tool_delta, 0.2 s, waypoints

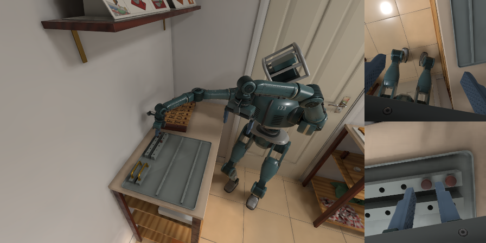R -182 773 887, -19 98 5, 24 0 97, 29. L 254 495 616, 0 100 0, -72 0 69, 110. Base. Camera 854, -1 60 80, 100 1 0

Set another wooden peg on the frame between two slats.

R499500509 L500500500 B500500500
